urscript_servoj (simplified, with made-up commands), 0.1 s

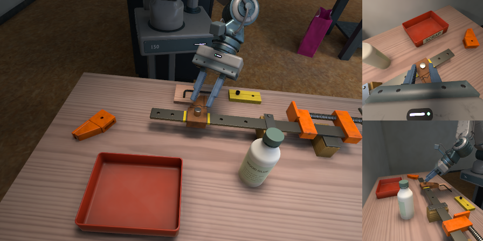R joints 17 34 37 109 -89 53 -61, 647 -7 104, 53 -47 -70, -67 -74 0, 32. Torso joints 468. Camera 1030 -160 475, -65 18 -74, 20 98 5
servoj([0.2955, 0.6007, 0.6515, 1.9065, -1.5446, 0.9288, -1.0607])
rq_move(181)
set_torso([0.468])

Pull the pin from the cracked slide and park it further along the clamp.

servoj([0.2938, 0.6130, 0.6441, 1.9023, -1.5558, 0.9255, -1.0531])
